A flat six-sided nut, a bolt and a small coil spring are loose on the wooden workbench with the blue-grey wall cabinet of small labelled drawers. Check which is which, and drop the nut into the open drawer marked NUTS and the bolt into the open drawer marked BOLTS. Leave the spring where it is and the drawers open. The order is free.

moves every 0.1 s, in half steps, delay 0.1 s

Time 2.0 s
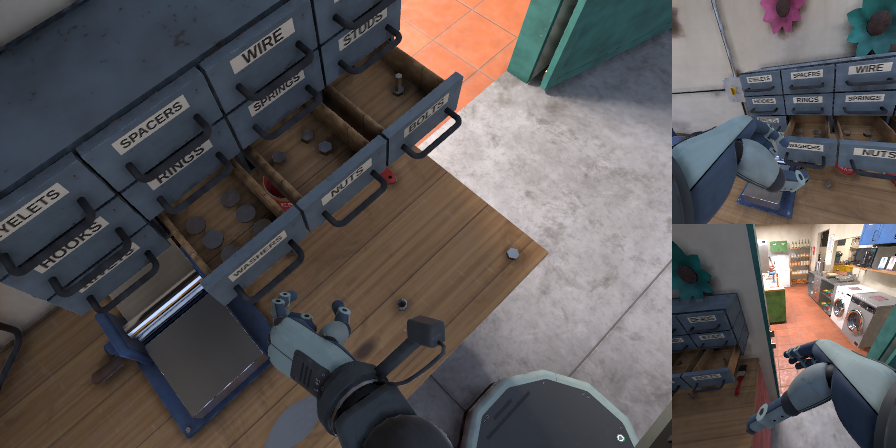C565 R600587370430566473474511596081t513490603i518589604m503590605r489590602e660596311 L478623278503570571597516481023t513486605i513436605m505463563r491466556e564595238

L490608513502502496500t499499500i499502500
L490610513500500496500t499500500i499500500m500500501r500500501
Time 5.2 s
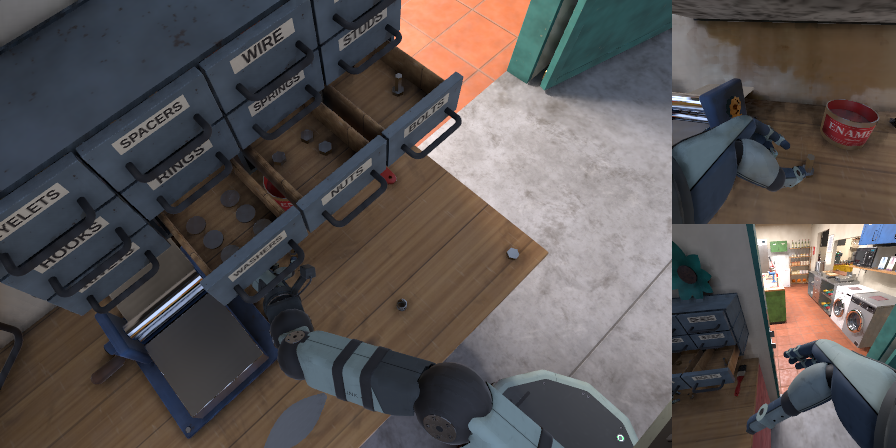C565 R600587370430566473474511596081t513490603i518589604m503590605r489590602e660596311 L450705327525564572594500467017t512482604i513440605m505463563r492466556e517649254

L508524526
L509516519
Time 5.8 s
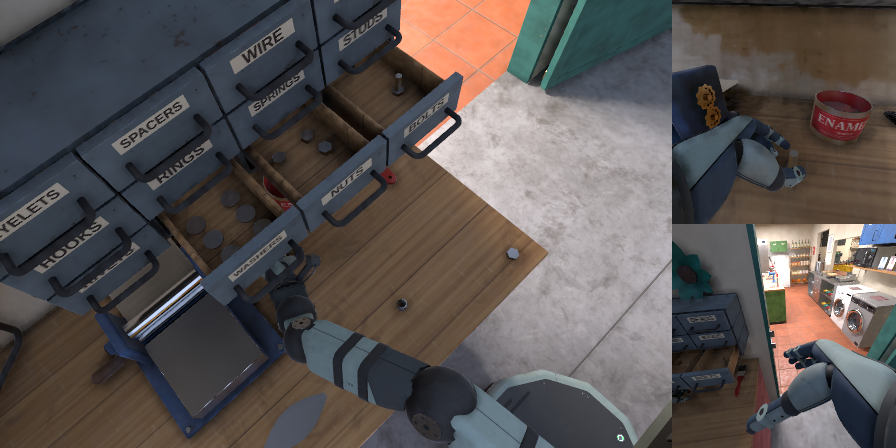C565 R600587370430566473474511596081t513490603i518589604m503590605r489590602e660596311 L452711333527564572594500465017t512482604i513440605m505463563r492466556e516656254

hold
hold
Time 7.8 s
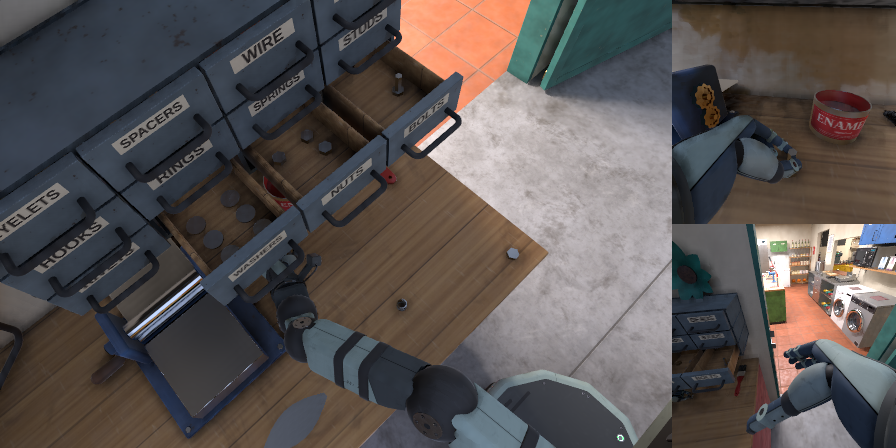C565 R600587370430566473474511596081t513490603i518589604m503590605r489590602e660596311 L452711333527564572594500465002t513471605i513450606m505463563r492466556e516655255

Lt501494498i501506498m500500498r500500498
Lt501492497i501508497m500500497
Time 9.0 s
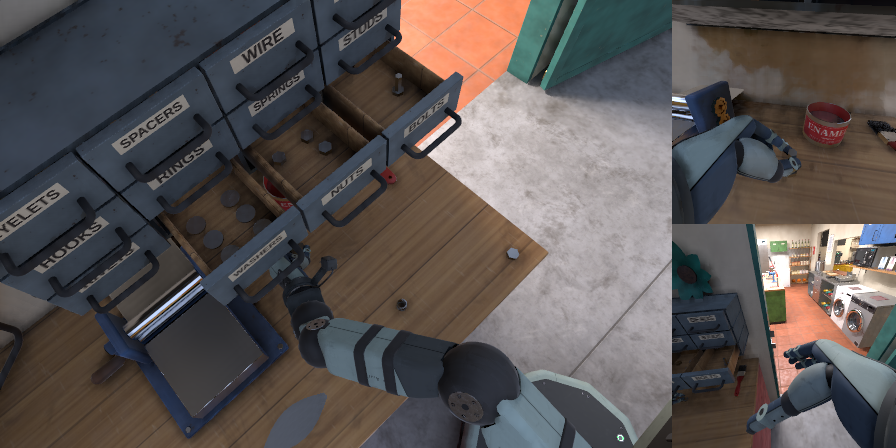C565 R600587370430566473474511596081t513490603i518589604m503590605r489590602e660596311 L463697327525561576595501468000t513470604i513452605m506463555r492466549e530632259

L571424453507496499500e557412484
L571424453507498499500e547408462
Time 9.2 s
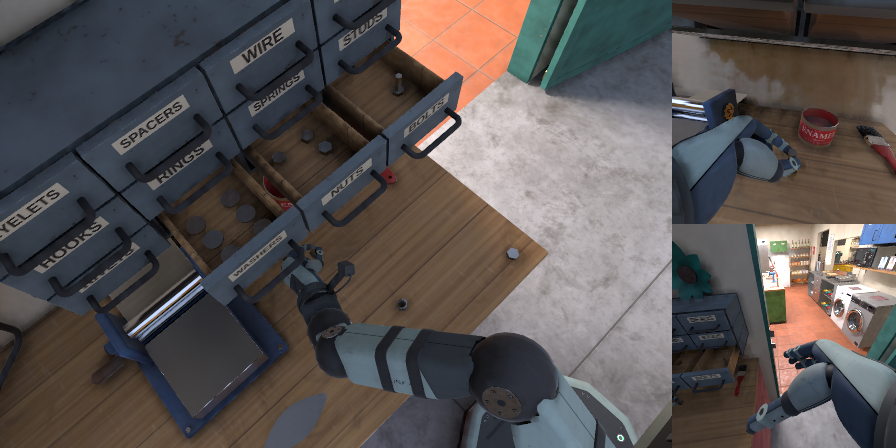C565 R600587370430566473474511596081t513490603i518589604m503590605r489590602e660596311 L470689322524559578595502470000t513470604i513452605m506463554r492466548e537623258

L572422455507502499500e540408445
L570420456505504498500m500499499r500499499e540418439
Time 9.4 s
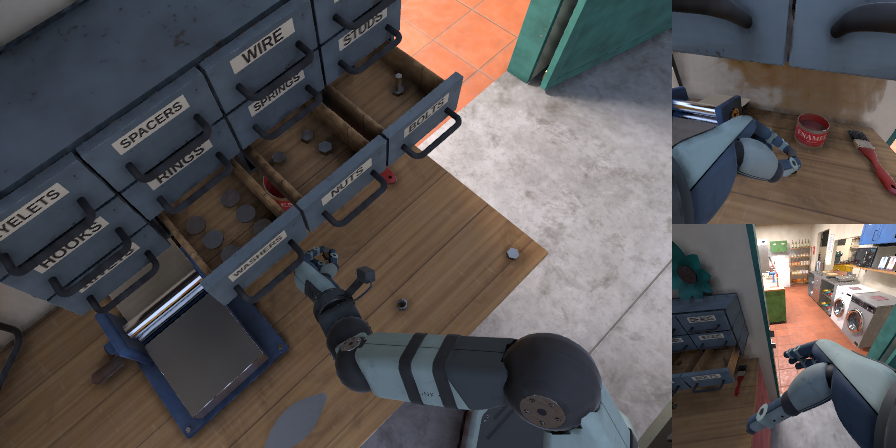C565 R600587370430566473474511596081t513490603i518589604m503590605r489590602e660596311 L478681317523556579596502471000t513470604i513452605m506463553r492465548e542613253

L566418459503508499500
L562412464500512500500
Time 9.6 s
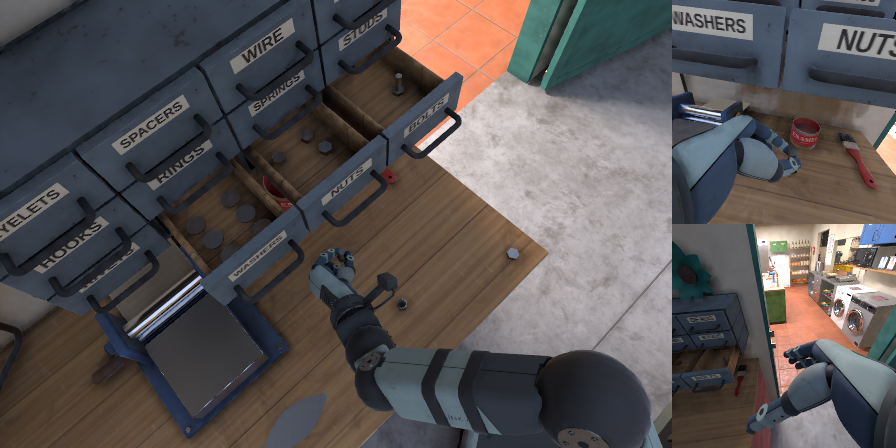C565 R600587370430566473474511596081t513490603i518589604m503590605r489590602e660596311 L485673313524555580595503470001t513470604i513452605m506462553r492465547e547605247

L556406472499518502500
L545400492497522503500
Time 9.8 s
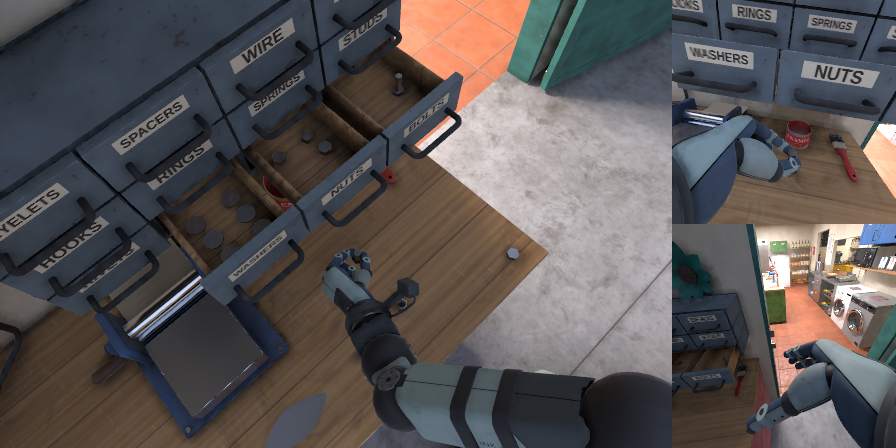C565 R600587370430566473474511596081t513490603i518589604m503590605r489590602e660596311 L491664310527555579594503465001t513470604i513452605m506462553r492464547e553600242

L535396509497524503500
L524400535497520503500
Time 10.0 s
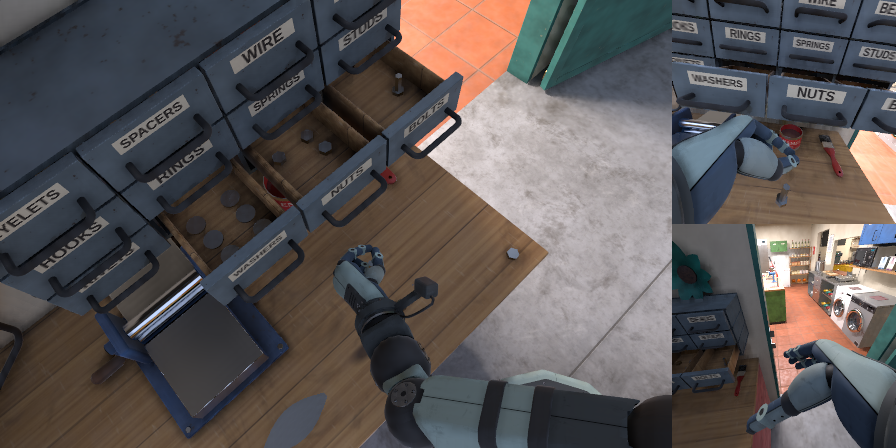C565 R600587370429566473474511596081t513490603i518589604m503590605r489590602e660596311 L496653310533557576591504458000t513466603i514456604m506462553r492464547e556597238

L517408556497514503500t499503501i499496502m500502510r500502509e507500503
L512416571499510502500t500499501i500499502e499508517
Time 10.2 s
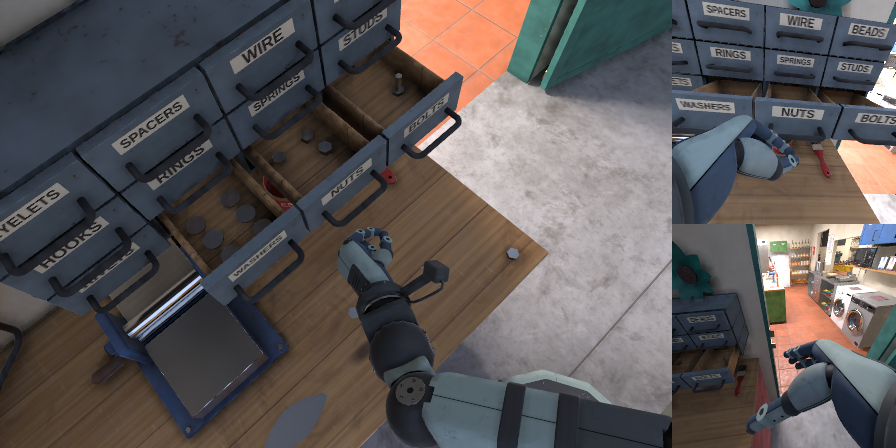C565 R600587370429566473474511596081t513490603i518589604m503590605r489590602e660596311 L498643314537558573588504452000t513466603i514456604m506462553r492464547e558596238

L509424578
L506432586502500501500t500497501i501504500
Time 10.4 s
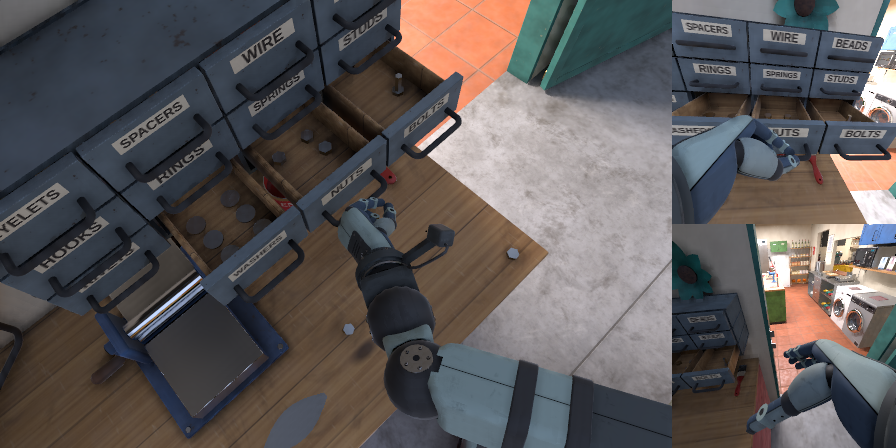C565 R600587370429566473474511596081t513490603i518589604m503590605r489590602e660596311 L499635322539558571586504449000t513466604i514454606m506464561r492466554e557597240

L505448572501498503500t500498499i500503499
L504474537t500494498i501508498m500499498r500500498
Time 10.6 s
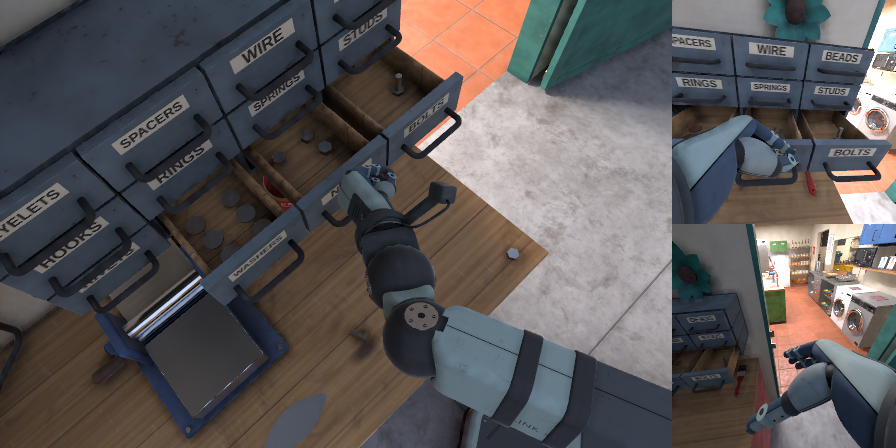C565 R600587370429566473474511596081t513490603i518589604m503590605r489590602e660596311 L500628331539558571586505449000t513466605i514455606m506464562r492466556e555599243

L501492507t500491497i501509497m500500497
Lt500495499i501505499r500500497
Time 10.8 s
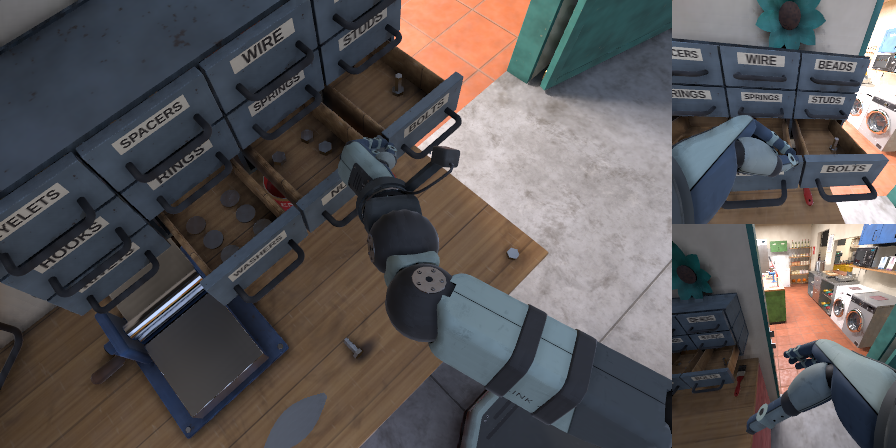C565 R600587371429566473474511596081t513490603i518589604m503590605r489590602e660596311 L500626334538559571586505450000t513465604i514456606m506463561r492466555e555600243

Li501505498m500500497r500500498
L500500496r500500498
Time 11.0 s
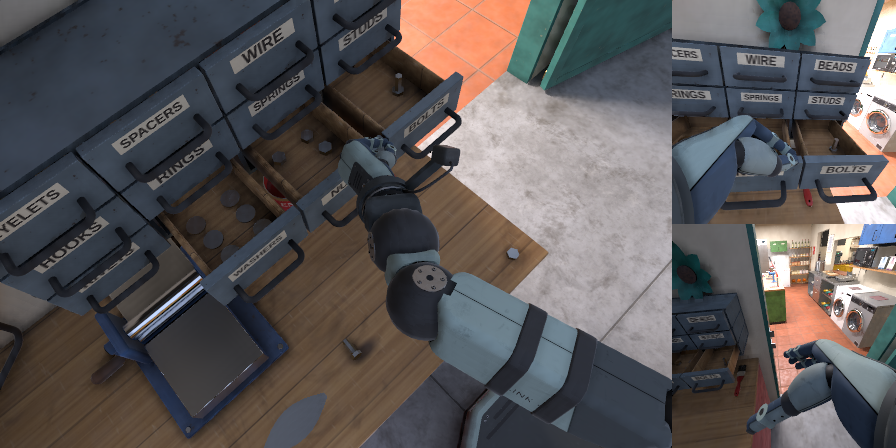C565 R600587370429566473474511596081t513490603i518589604m503590605r489590602e660596311 L500626334538559571586505450000t512465605i514456606m506464560r492466553e555600243

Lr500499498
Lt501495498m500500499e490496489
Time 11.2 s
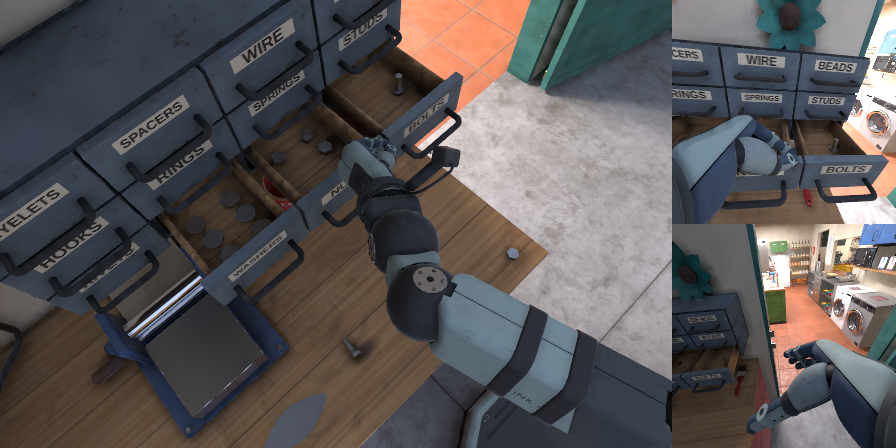C565 R600587370429566473474511596081t513490603i518589604m503590605r489590602e660596311 L500626334538559572586505450000t512465605i514456605m506463558r492466552e555600243

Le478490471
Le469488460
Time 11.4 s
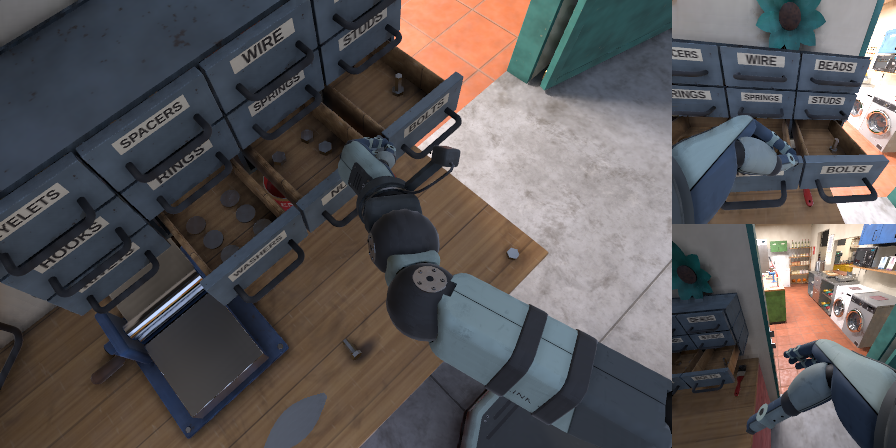C565 R600587371429566473474511596081t513490603i518589604m503590605r489590602e660596311 L500626335538559571586505450000t512465605i514456605m506463558r492465551e554598240

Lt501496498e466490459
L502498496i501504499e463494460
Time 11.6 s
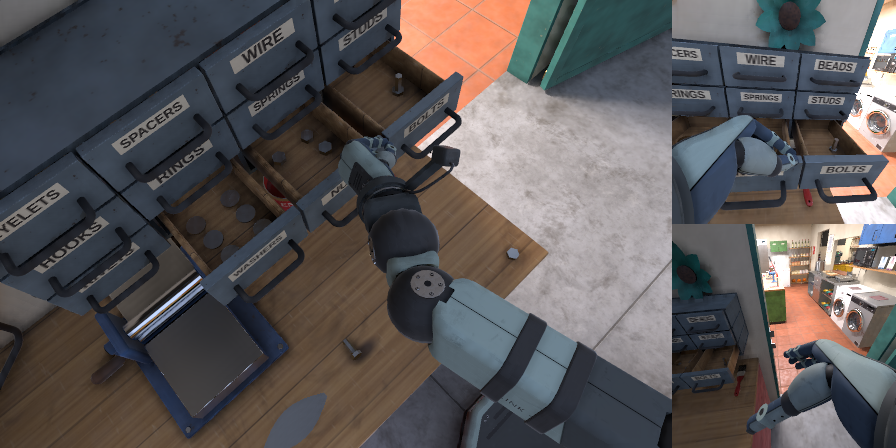C565 R600587370430566473474511596081t513490603i518589604m503590605r489590602e660596311 L500626334538559572586505450000t512465604i514456605m506463557r492465551e550597235

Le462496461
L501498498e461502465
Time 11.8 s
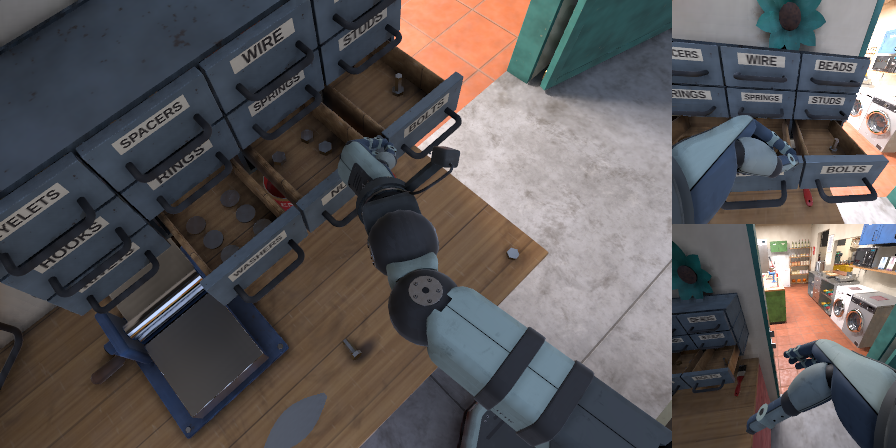C565 R600587370430566473474511596081t513490603i518589604m503590605r489590602e660596311 L500626334538558572586505450000t513465604i514456606m506463557r492465551e547597231

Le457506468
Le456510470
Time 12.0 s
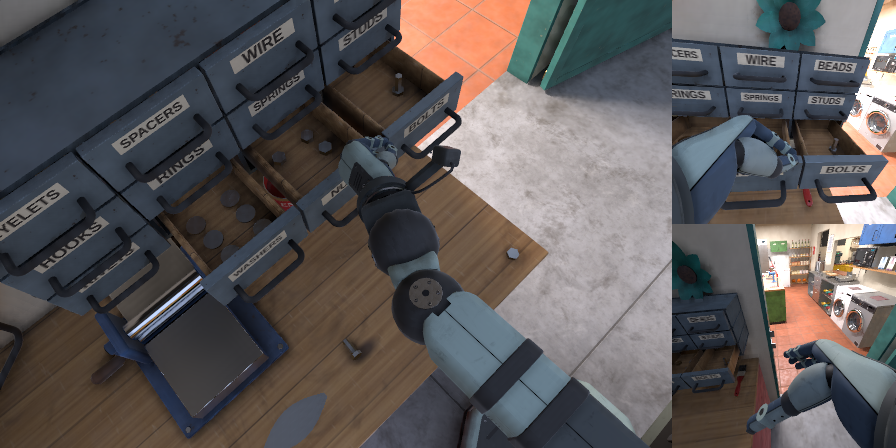C565 R600587370429566473474511596081t513490603i518589604m503590605r489590602e660596311 L500626334538558572586505450000t513465604i515456606m506463557r492465551e543597227

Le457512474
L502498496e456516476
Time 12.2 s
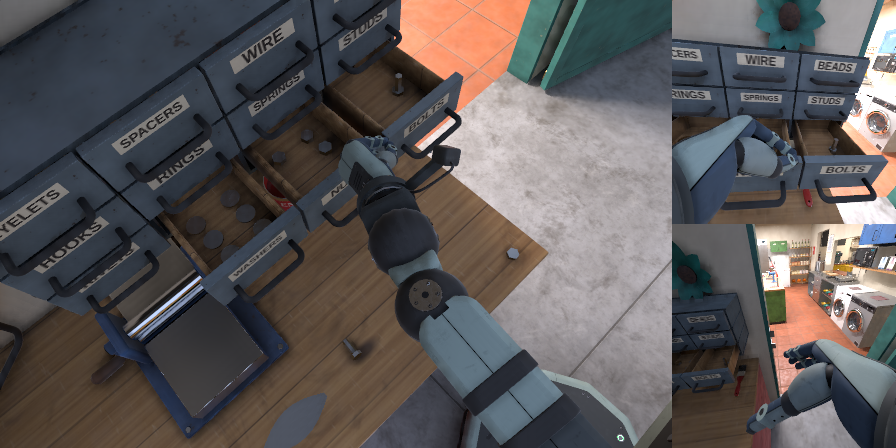C565 R600587370430566473474511596081t513490603i518589604m503590605r489590602e660596311 L500626334538559572586505450000t513465604i515456606m506463557r492465551e538598224

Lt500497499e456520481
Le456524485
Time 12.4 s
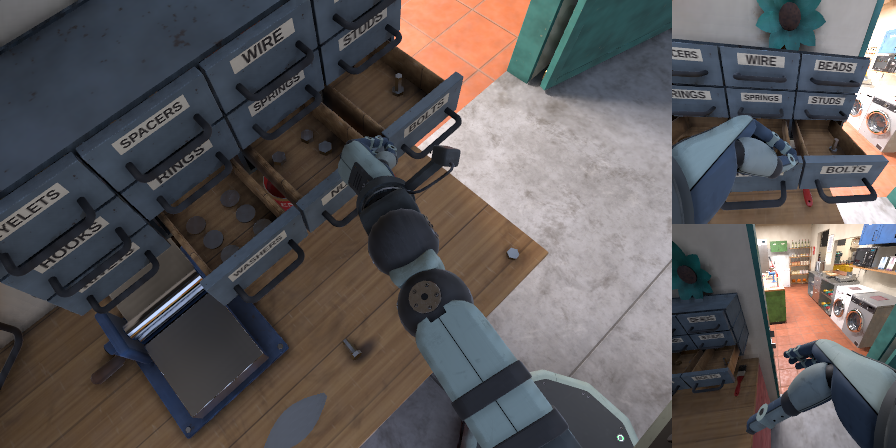C565 R600587370430566473474511596081t513490603i518589604m503590605r489590602e660596311 L500626334538558572586505450000t513465604i515456606m506463557r492465551e534600221

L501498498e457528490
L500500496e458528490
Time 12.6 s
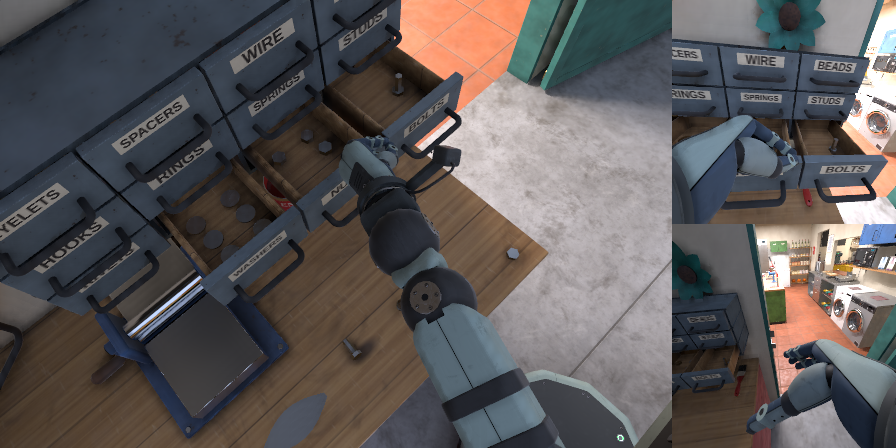C565 R600587370429566473474511596081t513490603i518589604m503590605r489590602e660596311 L500626334538559572586505450000t512465604i515456606m506463557r492465551e529602220

L494512480500494500500t500501500i500499500m500500501r500500501e471518483
L488528462500488500500t500511501i499489501m500500503r500501503
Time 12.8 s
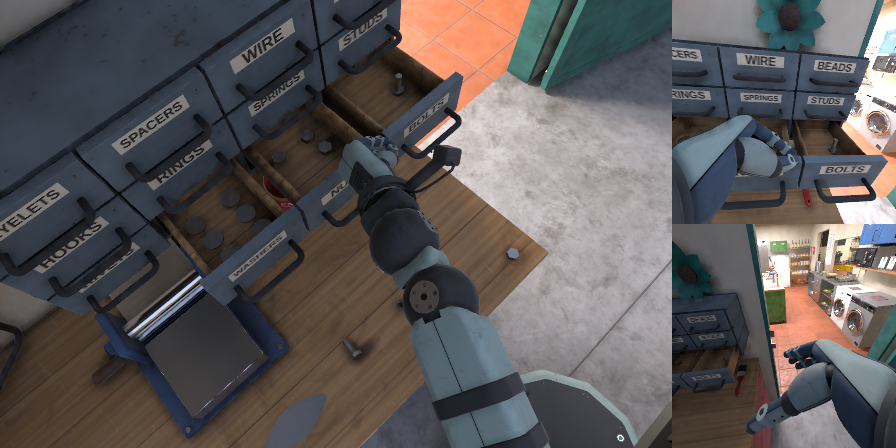C565 R600587370430566473474511596081t513490603i518589604m503590605r489590602e660596311 L500626334538558572587505450000t512465604i515456606m506463557r492465551e526604217

L480540441501486498500t500518500i498482500m500500505r500501504
L473546427502484496500t500517500i498482500
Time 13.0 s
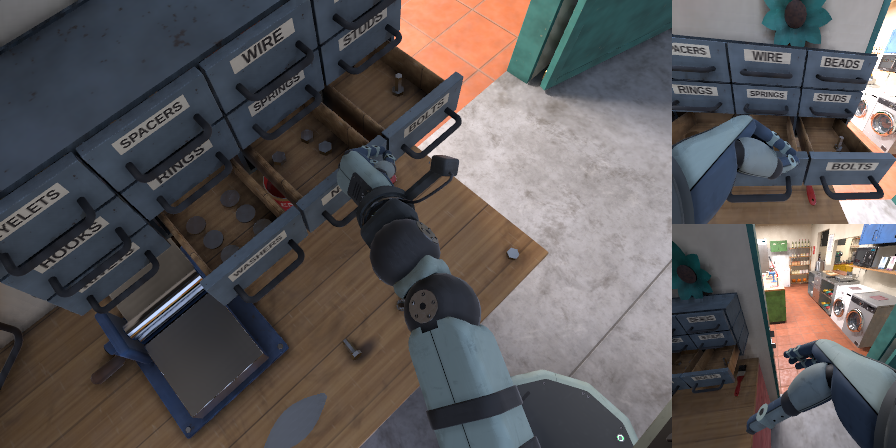C565 R600587370430566473474511596081t513490603i518589604m503590605r489590602e660596311 L498630330534559573589505455000t512470605i514452606m506464559r492466553e525605212

L469550412502476496500i499489499r500500502
L470550406501468498500
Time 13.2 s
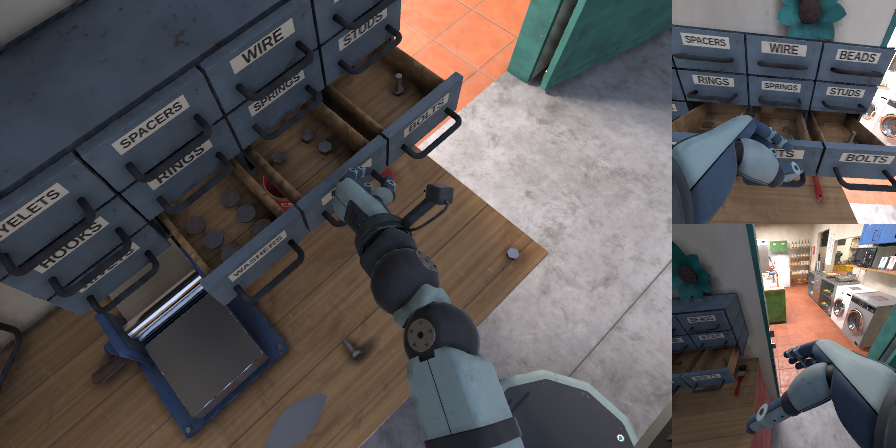C565 R600587370430566473474511596081t513490603i518589604m503590605r489590602e660596311 L495635322530557576592504461017t512481604i513439606m506464562r492466555e523606204

L465550406498464499500t500501500
L461552411498464499500e490516443
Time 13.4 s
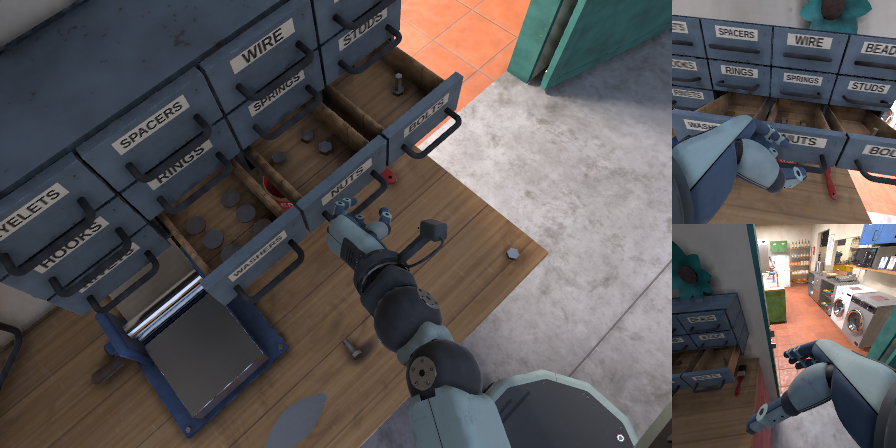C565 R600587370430566473474511596081t513490603i518589604m503590605r489590602e660596311 L491641312521557579596503472021t512484604i513437605m506463562r492466555e524606197

L451550417501470498500i500501500e466544443
L441552421503476499500t500499500e448572440
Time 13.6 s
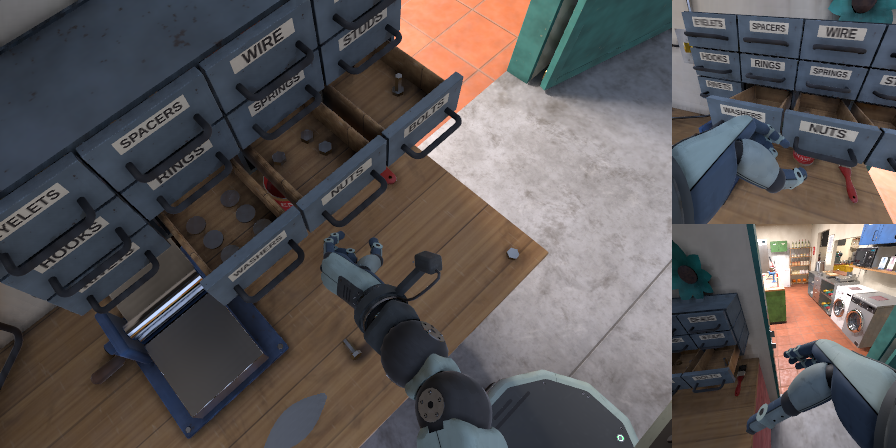C565 R600587370429566473474511596081t513490603i518589604m503590605r489590602e660596311 L487646303511557581599503485021t512484604i513437605m506463562r492466555e521610191

L430554425504482500500e447584442
L425554432505486498500e461580445
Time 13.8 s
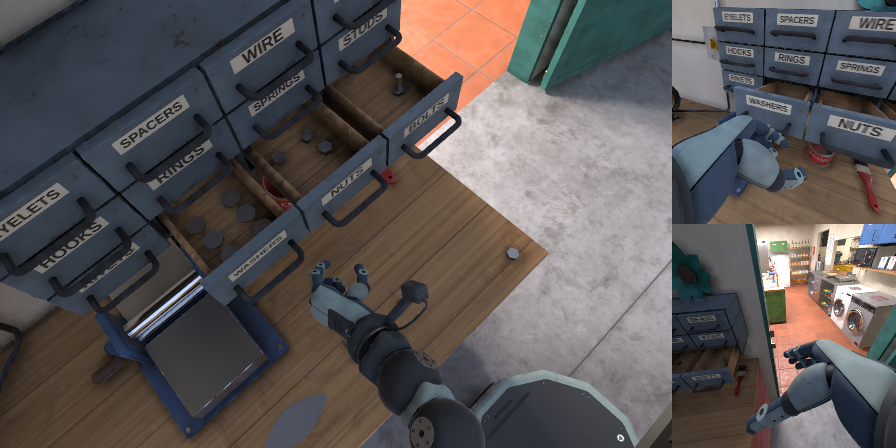C565 R600587370429566473474511596081t513490603i518589604m503590605r489590602e660596311 L480652295505556583600503492020t512484604i513438605m506463562r492466555e515619184

L427556437507486499500
L435562440504486500500
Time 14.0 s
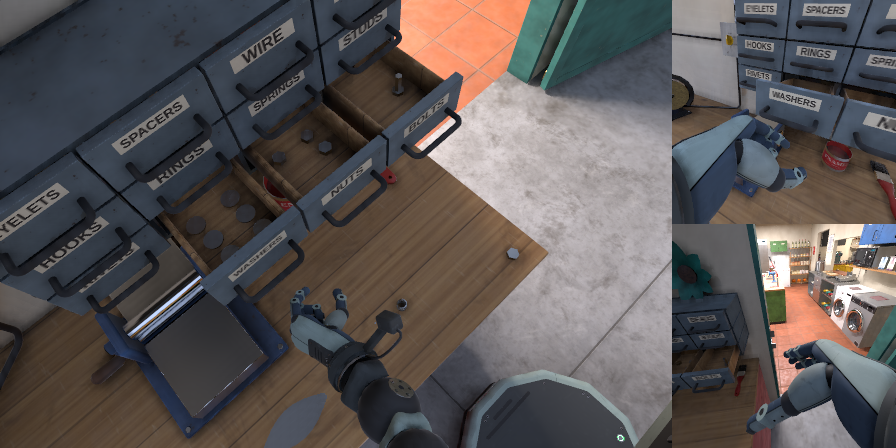C565 R600587370430566473474511596081t513490603i518589604m503590605r489590602e660596311 L472658288501554584600502497019t512483604i513438605m506463562r492466555e512627179

L454574447503482499500
L475586452498474499500
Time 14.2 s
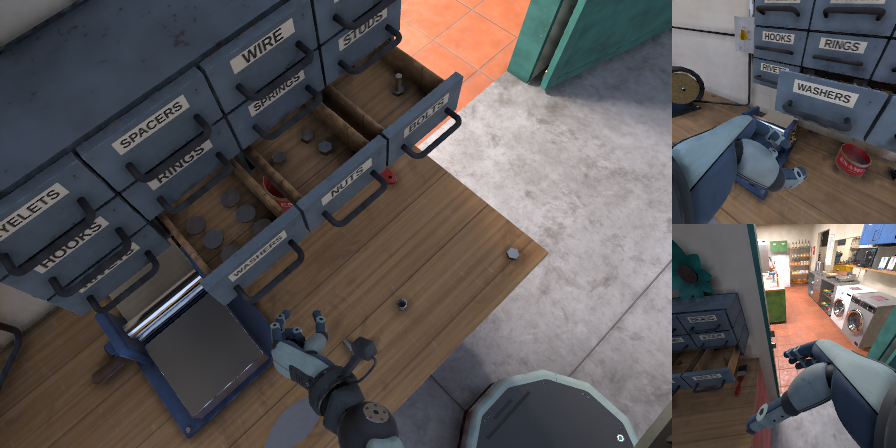C565 R600587370430566473474511596081t513490603i518589604m503590605r489590602e660596311 L465665282497553585600502503019t512483604i513438605m506463562r492466555e511633175

L510588463495468498500
L540584474488464497500
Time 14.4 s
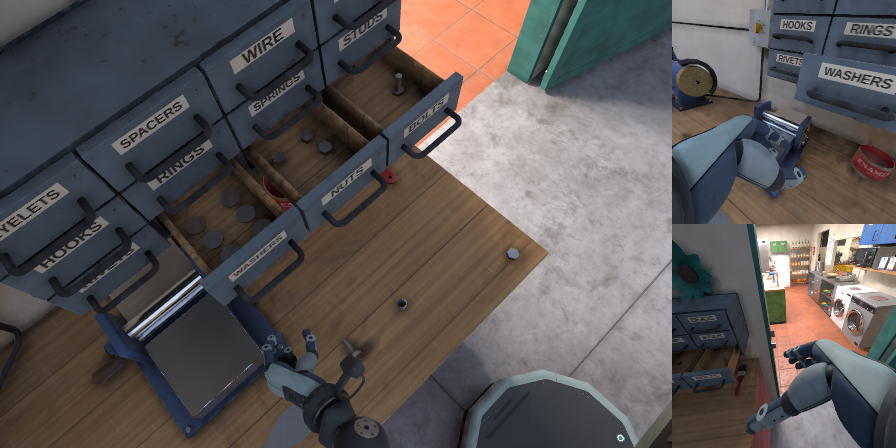C565 R600587370430566473474511596081t513490603i518589604m503590605r489590602e660596311 L463674277489554583599501513019t512483604i513438605m506463562r492466555e510635175

L557572486486464496500
L564564493486466496500
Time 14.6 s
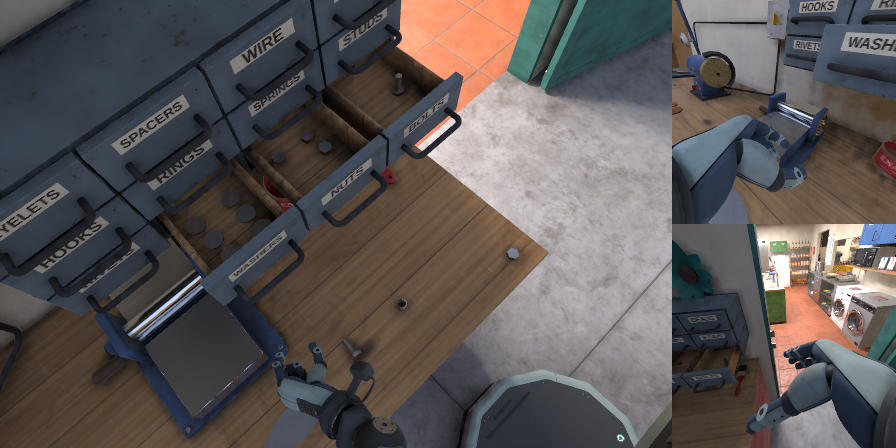C565 R600587370430566473474511596081t513490603i518589604m503590605r489590602e660596311 L467683274479558579597500525019t512483604i513438605m506463562r492466555e509628184

L567560497487466494500
L569556498487464494500
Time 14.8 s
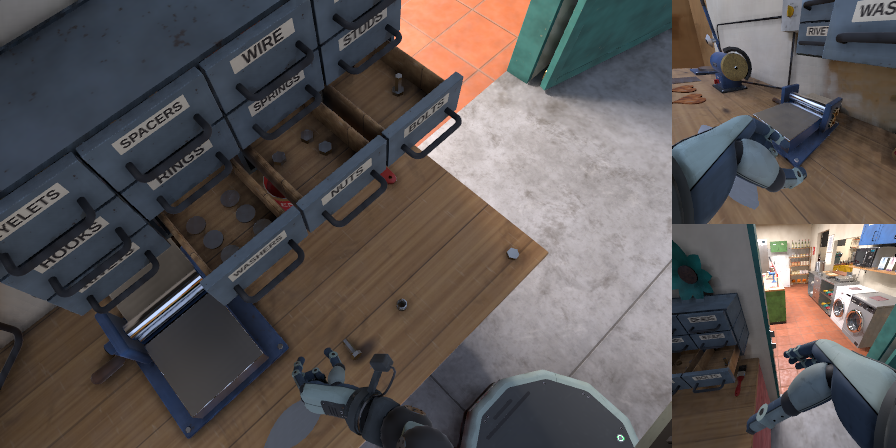C565 R600587370430566473474511596081t513490603i518589604m503590605r489590602e660596311 L473690273471561573593500536019t512483604i513438605m506463562r492466555e510620201

L565550500487466494500e556462700
L562546503487468494500e576476678
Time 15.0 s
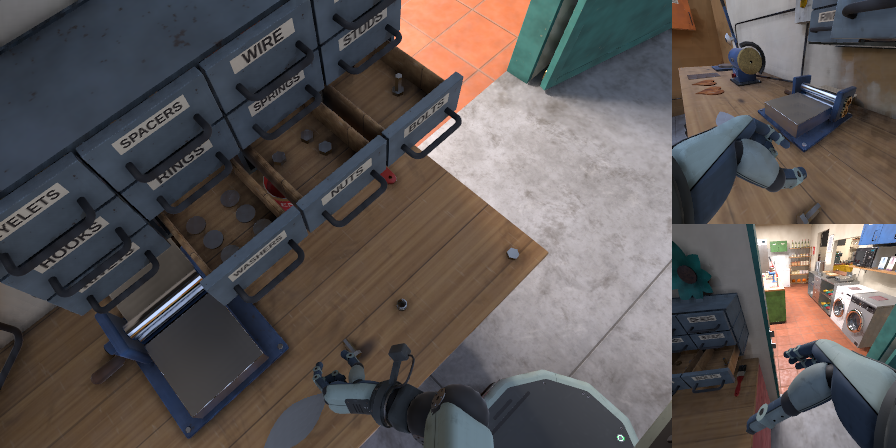C565 R600587370430566473474511596081t513490603i518589604m503590605r489590602e660596311 L480696273464565567588500548019t512483604i513438605m506463562r492466555e515616222

L552538501490470493500e578492640
L541532501492472494500e567502602
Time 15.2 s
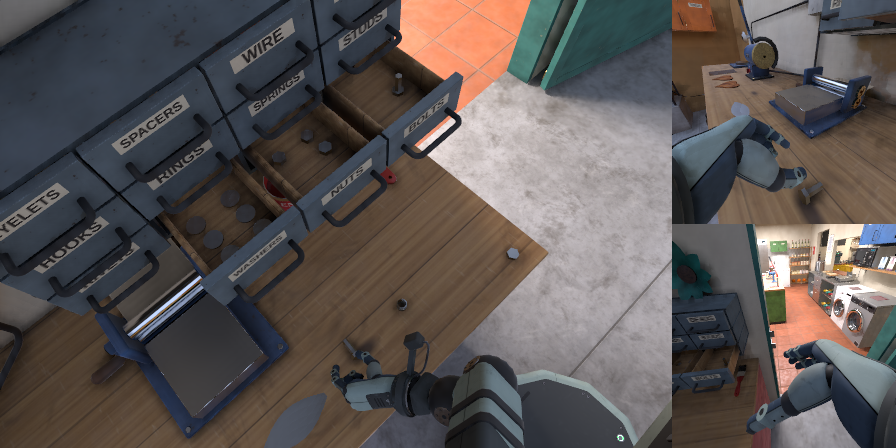C565 R600587371430566473474511596081t513490603i518589604m503590605r489590602e660596311 L486700274458568560582501557019t512483604i513438605m506463562r492466555e524615237

L528526501495478496500e550506570
L515520505497484497500e536508547
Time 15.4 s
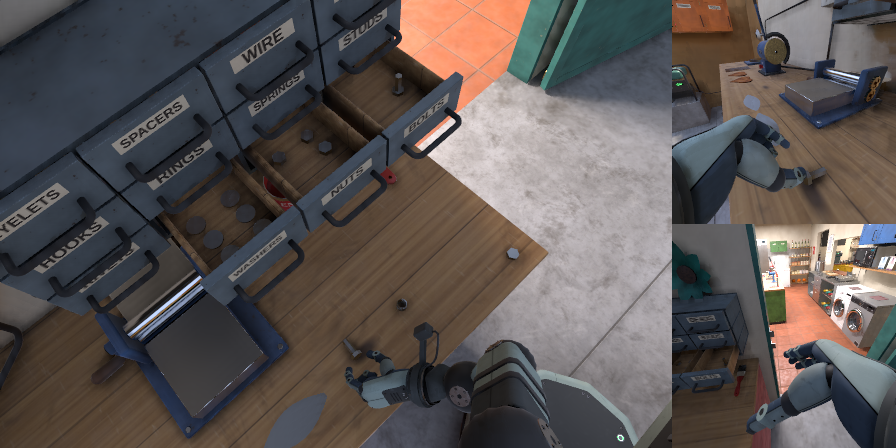C565 R600587370429566473474511596081t513490603i518589604m503590605r489590602e660596311 L490704274454571554577500564019t512483604i513438605m506463562r492466555e529615245

L505512502497488497500e519506526
hold
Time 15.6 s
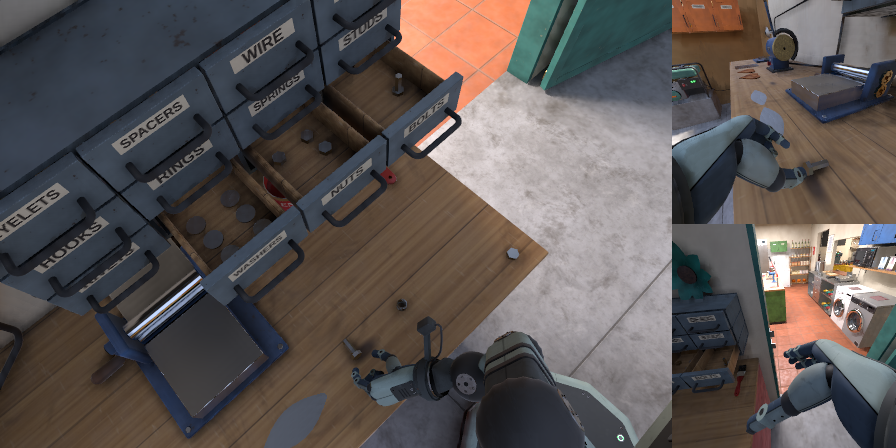C565 R600587370430566473474511596081t513490603i518589604m503590605r489590602e660596311 L491706275452571551573500568019t512483604i513438605m506463562r492466555e532616248

hold
L502500496
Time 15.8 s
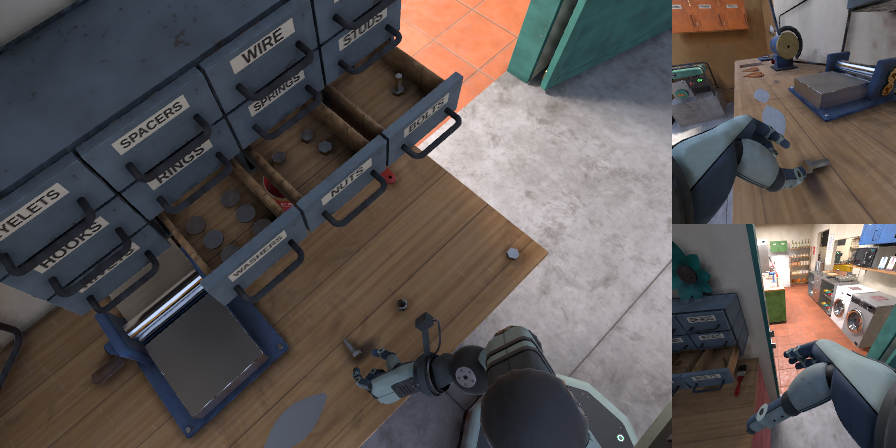C565 R600587370430566473474511596081t513490603i518589604m503590605r489590602e660596311 L491706275452572550572500569019t512483604i513438605m506463562r492466555e532616248

hold
hold
